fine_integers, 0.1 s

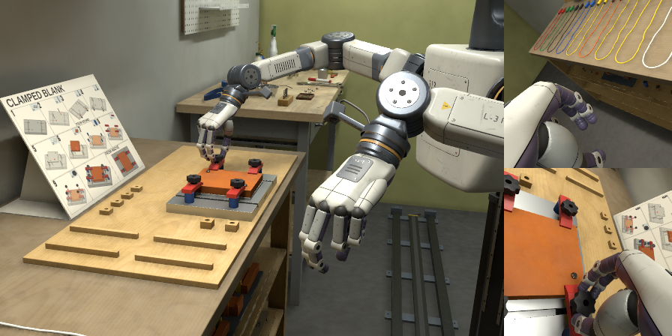R 545 -368 89, 2 2 -100, 83 56 3, 25, tips 15 27 124, 25 67 125, 6 67 124, -10 43 56, -22 42 51. L 505 413 166, 4 0 -100, -85 -53 -4, 32, tips 15 -23 124, 23 -70 126, 6 -70 125, -10 -40 66, -22 -39 59. Base. Camera 752 1081 494, -20 -94 -29, -98 20 3
54497,-36830,8853,14613,27669,424,2465,1523,2744,12371,2468,6734,12523,580,6683,12435,-998,4294,5579,-2197,4195,5069,50474,41295,16611,-27265,15146,-534,3210,1481,-2328,12449,2347,-7043,12580,625,-7033,12545,-996,-4019,6571,-2161,-3937,5949,0,0,0

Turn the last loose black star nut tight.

54501,-36642,8853,18629,25093,390,1009,2031,5959,11061,2159,4948,11940,530,5119,11760,-1010,4319,5572,-2128,4115,5137,50488,41282,16627,-27259,15144,-529,3169,1496,-2334,12450,2343,-7038,12581,622,-7027,12548,-998,-4023,6584,-2146,-3956,5880,0,-2,0
